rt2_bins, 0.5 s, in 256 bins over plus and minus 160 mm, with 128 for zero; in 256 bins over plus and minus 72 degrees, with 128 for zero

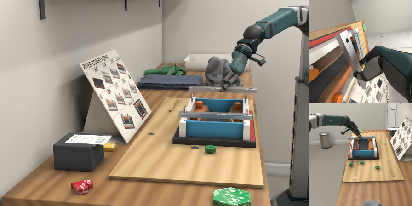R 691 -502 152, 0 -58 -82, 100 0 0, 12, tips 14 27 124, 15 64 125, 7 45 63. Base. Camera 2259 -481 462, -96 -17 -23, -17 99 -1

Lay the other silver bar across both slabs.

0 128 128 128 128 128 128 255 128 128 128 128 128 128 128 128 128 82 128 129
